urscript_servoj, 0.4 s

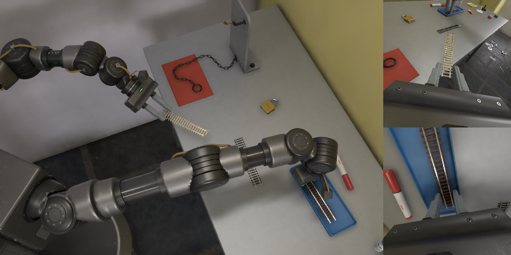R joints -64 130 -12 27 -28 76 53, 469 -812 18, 4 0 -100, -76 65 -3, 28. L joints 90 -14 -81 67 -41 11 -100, 485 -327 69, -10 -85 -52, -99 11 0, 28. Torso joints 517. Camera -24 -724 1185, 39 24 -89, 42 -91 -6
servoj([-1.1167, 2.2604, -0.2084, 0.4771, -0.4824, 1.3223, 0.9171]) # right
rq_move(189) # right
servoj([1.5786, -0.2492, -1.4202, 1.1648, -0.7153, 0.1966, -1.7507]) # left
rq_move(189) # left
set_torso([0.517])

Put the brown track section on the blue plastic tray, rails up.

servoj([-1.1138, 2.2595, -0.2107, 0.4831, -0.4765, 1.3186, 0.9227]) # right
rq_move(155) # right
servoj([1.5777, -0.2490, -1.4206, 1.1650, -0.7146, 0.1962, -1.7512]) # left
rq_move(254) # left
